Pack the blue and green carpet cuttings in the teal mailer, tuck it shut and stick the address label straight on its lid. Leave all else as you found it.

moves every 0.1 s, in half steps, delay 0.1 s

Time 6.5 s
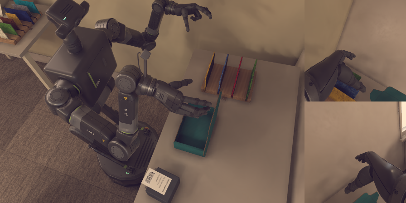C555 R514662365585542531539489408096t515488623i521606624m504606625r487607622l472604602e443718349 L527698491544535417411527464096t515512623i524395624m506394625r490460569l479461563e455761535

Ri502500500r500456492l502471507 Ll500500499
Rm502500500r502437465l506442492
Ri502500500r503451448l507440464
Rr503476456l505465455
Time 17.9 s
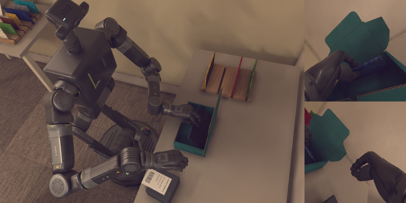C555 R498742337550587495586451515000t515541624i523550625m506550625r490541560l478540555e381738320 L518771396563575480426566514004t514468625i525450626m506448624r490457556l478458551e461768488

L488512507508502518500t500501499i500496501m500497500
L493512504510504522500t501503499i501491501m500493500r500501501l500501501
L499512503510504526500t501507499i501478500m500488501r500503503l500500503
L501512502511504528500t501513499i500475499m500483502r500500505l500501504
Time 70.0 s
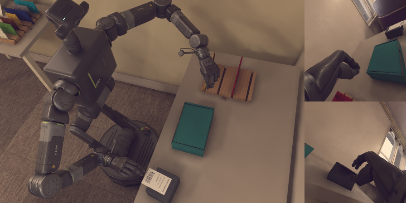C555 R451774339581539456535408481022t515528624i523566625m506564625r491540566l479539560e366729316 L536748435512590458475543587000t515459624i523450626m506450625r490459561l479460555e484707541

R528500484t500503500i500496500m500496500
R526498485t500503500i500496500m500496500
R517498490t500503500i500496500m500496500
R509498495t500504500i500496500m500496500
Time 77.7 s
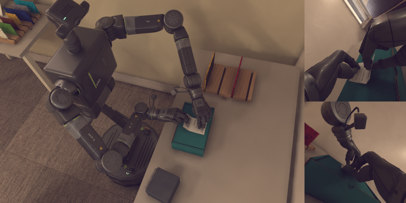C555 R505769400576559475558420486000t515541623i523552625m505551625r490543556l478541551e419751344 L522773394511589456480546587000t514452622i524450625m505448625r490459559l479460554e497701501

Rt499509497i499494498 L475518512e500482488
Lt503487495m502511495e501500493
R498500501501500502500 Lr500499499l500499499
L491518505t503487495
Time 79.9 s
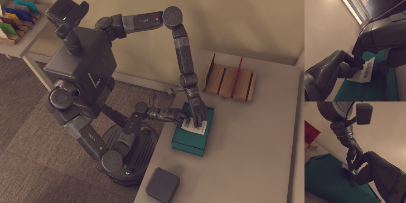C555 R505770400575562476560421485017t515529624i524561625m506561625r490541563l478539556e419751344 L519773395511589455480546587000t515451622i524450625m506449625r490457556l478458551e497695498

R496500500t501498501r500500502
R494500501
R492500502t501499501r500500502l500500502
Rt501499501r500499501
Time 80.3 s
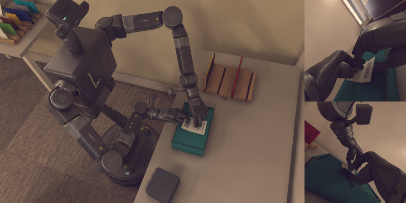C555 R505770400575562475560421485017t515529624i524561625m507561625r490541565l478539558e419751344 L519773395511589456480546587000t515451622i524450625m506449625r490457556l478458551e497694498

R492498502l501500501
R490498503
R489498504
R489498504
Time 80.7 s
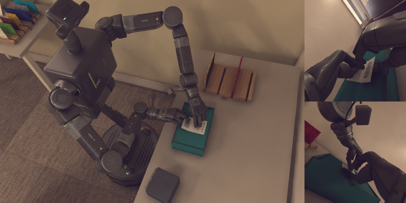C555 R504770400575562475560421485015t516530625i524561625m507561625r490540566l479539559e419751344 L519773395511589455480546587000t515451622i524450625m506449625r490457556l478458551e497694498

R490498503t500499500
R492498502
R492498502
R494498501t499500499
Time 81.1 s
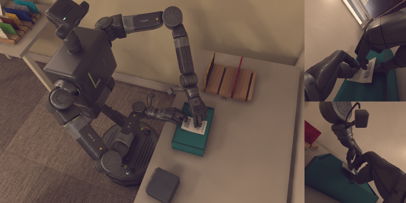C555 R502770401575562476560422485016t516530625i524561625m507561625r490540566l479539559e418752344 L519773395511589455480546587000t515451622i524450625m506449625r490457556l478458551e497695498

R491498500
R489498501t499501500
R483494503503502501500t500502500
R474490503504504502500
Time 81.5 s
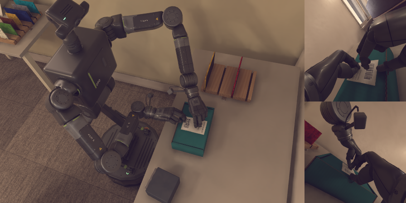C555 R501770401575562476560422485016t515530624i524561625m507561625r490540566l479539559e418752344 L519773395511589455480546587000t515451622i524450625m506449625r490457556l478458551e497694498

R468488504506506503500t500502500
R471490502
R480492502504504502500e501500502
hold
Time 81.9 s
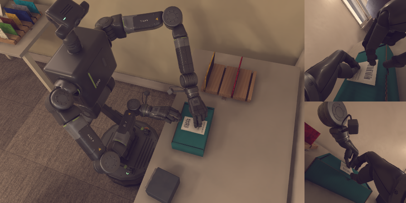C555 R495768402573564475561423480014t515532624i524561625m507561625r490540566l479539559e416754345 L519773395511589455480546587000t515451622i524450625m506449625r490457556l478458551e497695498

hold
hold
R489490485501500502500t500494500i500506500m500506501 L489510504
R475480468502500503500t500489500i500511500m500512501 L487500505
R459466445502500508500t500484500i500516500m500516500 L481488506
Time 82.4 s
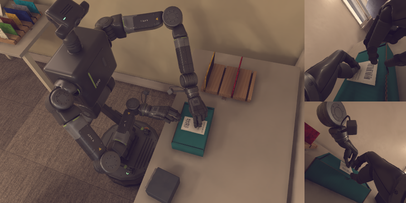C555 R494768402572565475562424479015t515532624i524562625m507562625r490540566l479539559e416753344 L519773396511589456480546587000t515451622i524450625m506449625r490457556l478458551e497694498

R448456428503500510500t500486500i500513500m500513500e451456429 L473478509t502487494
R446450418505500513500e441442421 L457476513e496462505
R452454412504500516500t500496500e434430420 L444488518e496474509
R470458407505498518500i500501500e425418421 L453508518e497498511
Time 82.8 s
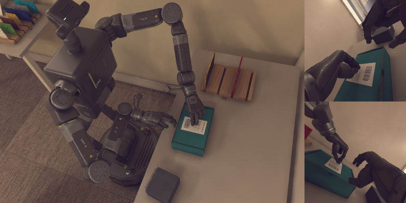C555 R485760388567570477567429477048t515515625i524578625m507578625r490540566l479539559e407745331 L514770397510590457480544587000t515452622i524450625m506450625r490457556l478458551e496688498

R482460400506494522500m500501500e417402423 L468522513e505514504
R492462397507494524500 L483528507e504528502
R492460397507494524500 L490524503e503524505
R492460397507494524500 Lt501494497i498507497m500506497r500499498l500499498e502522508
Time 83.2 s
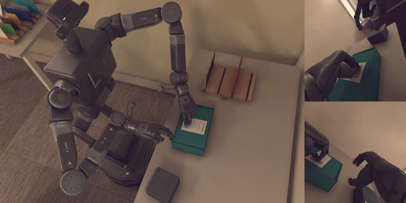C555 R480753369557580482577440477050t515514625i524579625m507579626r490540566l479539559e391727316 L507773400510590457480544587000t515452622i524450625m506450625r490457556l478458551e496689499

R492464401508494523500 L498510504t500503500i499502499m500501500
R495470418506494519500 L499496503t500501500i499503499m500502500r500500501l501501501
R496478440505496513500 L506482499t501492497i497508497m499507497r500501503
R499488470 L529474490t502485494i496511496m499510495r500501502
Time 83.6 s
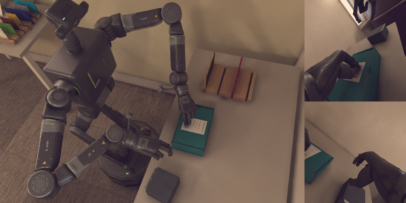C555 R479746349545589488586454478050t515514625i524579625m507579626r490540566l479539559e374711311 L507773400511590457480545587000t515454622i525449626m506450625r490457555l478457550e497690501

R500494491 L555474483i496511495
L570486478
L577492477r500499499l500500499
L561506482m501508495
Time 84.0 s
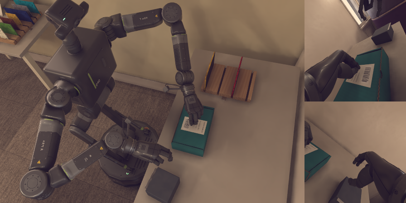C555 R478745345543590489587456478050t515514625i524579625m507579626r490540566l479539559e371709311 L516769396510590457480544588000t515452622i524450625m504451625r490458557l478459552e497694502

L542518490
L520524495t502490496i498509497m500507496r499499499l500499499
L509524500499500498500t500499499i499504499m499502499r499499498l500499498
L501514502t499504500i500502499m499499500r500500499l500499500
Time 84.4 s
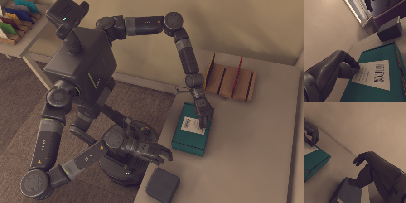C555 R479745345543590489587456478050t515514625i524579625m507579626r490540566l479539559e371709311 L525772393510590457480544588000t516452622i524449626m507451625r490457556l478458551e496708503

L500510504t499504500i499501500m500499501r500501502l501501502
L500498504t500496498i498505498m499502499r500502504l501502504
L499482503t501488495i497509496m499507496r500501503l501501503
L498470504t501486494i497510495m499508495r500501500l500500501
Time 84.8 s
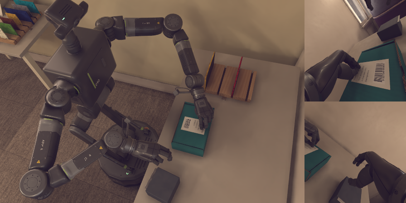C555 R478745345543590489587456478050t515514625i524579625m507579626r490540566l479539559e371709311 L525772393510590457480544587000t516454621i525449626m505451625r490457557l478459552e496710504

L495466503r500499498l500499499
L496478505t502487495i496509496m501508496l500499498
Lm502507497
Lm502506497
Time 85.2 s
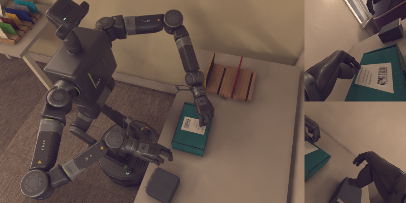C555 R479745345543590489587456478050t515514625i524579625m507579626r490540566l479539559e371709311 L525768393510590457480544587000t515451621i525451624m503453623r490457557l478458552e497704504

Lr500500499
Lt500496498i498506498m500503498r500499498l500499498
Lt499505501i499502500m500499501
L497498502t499506501i499501500m500498501r500500501l501500500
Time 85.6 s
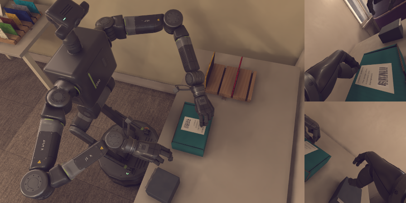C555 R479745345543590489587456478050t515514625i524579625m507579626r490540566l479539559e371709311 L525768393510590457480544588000t516450621i525449625m505453624r490457556l478458551e497704504

R496496505 Li499502500r500501503l501502503
Lt498504501r500502504l501502504
Li500501500m500498501
Lt498504501r500501502l501501502
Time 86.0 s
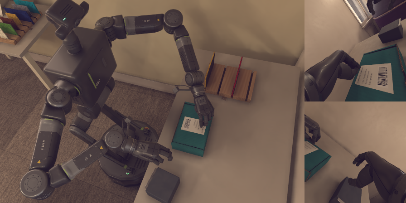C555 R478745345543590489587456478050t515514625i524579625m507579626r490540566l479539559e371709311 L525768393510590457480544588000t516453621i525449626m505453624r490457558l478459552e497704504

hold
Lt499504500m499497501r500500501
Ll500500501
Lr500500501
Lt499504501e499506503
Li500499500m500497502e499516505
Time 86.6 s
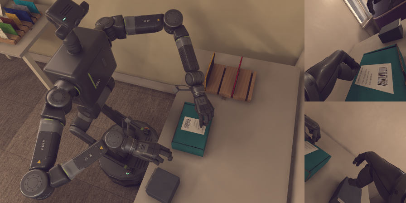C555 R478745345543590489587456478050t515514625i524579625m507579626r490540566l479539559e371709311 L525768393510590457480544588000t515454620i525450626m504452624r490458560l479460555e497704504

Le498524508
Le497530511
Li501498501e495540515
Le492552514
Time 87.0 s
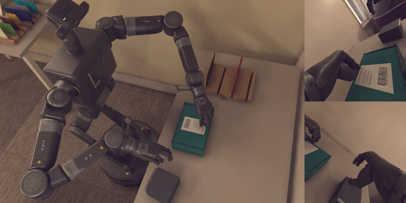C555 R478745346543590489587456478050t515514625i524579625m507579626r490540566l479539559e371709311 L525768393510590457480544588000t514457621i524451625m504450626r490458561l479460555e496708505

Le487562514
Le485562511
Lt500498499i499502499m500502499e483562507
Lt500490496i498507497m499505497e483560503
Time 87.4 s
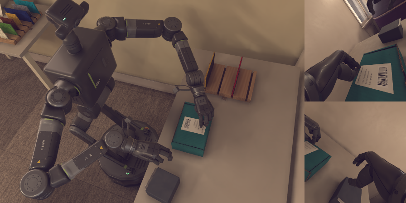C555 R478745345543590489587456478050t515514625i524579625m507579626r490540566l479539559e371709311 L525768393510590457480544588000t515457621i525449626m504450626r490458561l479460555e494719508

Lt501484493i497509496m499508495r500500498l500499498e481560499
L497496502t501490496i498506498m500505497l500500498e478560498
L498488513t500500499i499498500m501499499r500500499l500500499e481544506
L500480528t499520503i501484502m502483502r500500502l501502503e487520521
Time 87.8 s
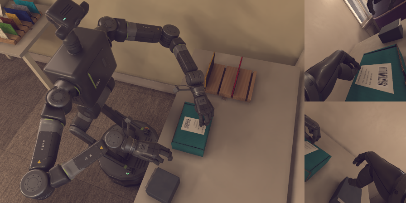C555 R478745345543590489587456478050t515514625i524579625m507579626r490540566l479539559e371709311 L525767393510590457480544588000t514452620i525451625m502452624r490458559l478460553e490730508

L503464554500498500500t499534503i503470502m502469503r500503504l501501506
R499498505 L501454575500494500500t499533503i501473501m501471502r500501506
L501448591500486500500t500521501i499482499m502482500r500501505
L497450596501478502500t500508501
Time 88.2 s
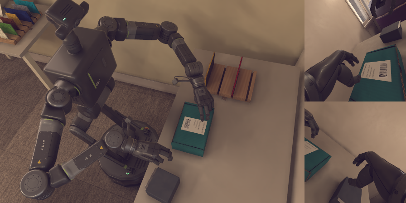C555 R478745346543590489587456478050t515514625i524579625m507579626r490540566l479539559e371709311 L526760404511590458478544587044t513483623i527424627m504423627r490460564l479461559e488731517

L492454599501468502500t501502501l500500501
L491456597503462501500i499499500
L493458596503460501500i499500500
L493460596501460502500t501499501
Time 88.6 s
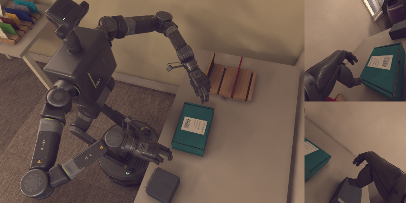C555 R478745346543590489587456478050t515514625i524579625m507579626r490540566l479539559e371709311 L525752424520590462459543580052t514487624i525420626m506420626r490460566l479461560e483728534

L492462592501462502500
L492464587502464503500t501498500m501501499
L496470569504472502500
L497480548503480501500t500499500
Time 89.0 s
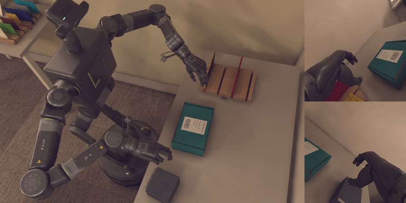C555 R478745346543590489587456478050t515514625i524579625m507579626r490540566l479539559e371709311 L524744442528591469439542567051t515486624i524420626m506420625r490460566l479461560e475724547

L498488524
hold
hold
R500498500
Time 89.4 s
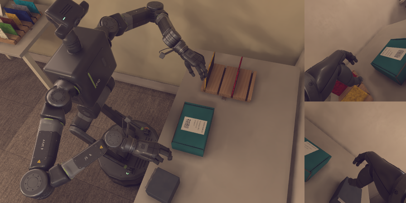C555 R478745346543590489587456478050t515514625i524579625m507579626r490540566l479539559e371709311 L524742447530591472435541564050t515486624i524420626m507421625r490460566l479461560e472722551

hold
hold
hold
hold
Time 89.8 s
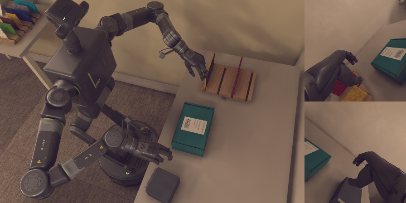C555 R478745346543590489587456478050t515514625i524579625m507579626r490540566l479539559e371709311 L524742447530591472435541564050t515486624i524420626m507421625r490460566l479461560e472722551

hold
hold
hold
hold
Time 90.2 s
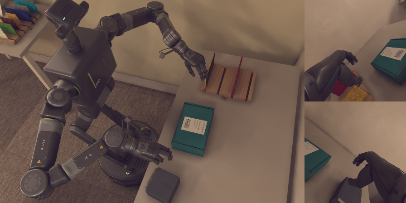C555 R478745346543590489587456478050t515514625i524579625m507579626r490540566l479539559e371709311 L524742447530591472435541564050t515486624i524420626m507421625r490460566l479461560e472722551

done
